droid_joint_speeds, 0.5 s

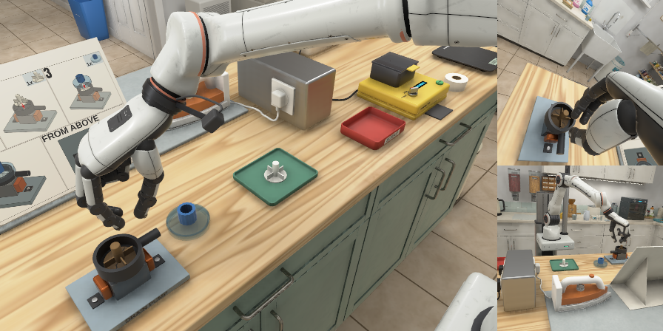R joints -17 19 89 25 58 -85, 633 313 156, 2 6 -100, 40 91 6, 15, tips 22 49 175, 33 86 177, 9 86 177, -14 57 93, -31 55 84. Torso joints 491. Base. Camera 176 494 617, 54 -55 -64, -72 -69 -2

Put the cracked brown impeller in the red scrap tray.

[-0.13, 0.00, 0.01, 0.02, -0.15, 0.20, 0.84, 0.000, 0.000, 0.000, 0.000, 0.000, 0.000, -0.002, 0.000, 0.001, 0.000, 0.000, 0.000, 0.000, 0.000, 0.000, 0.000, 0.000, 0.000, 0.000]
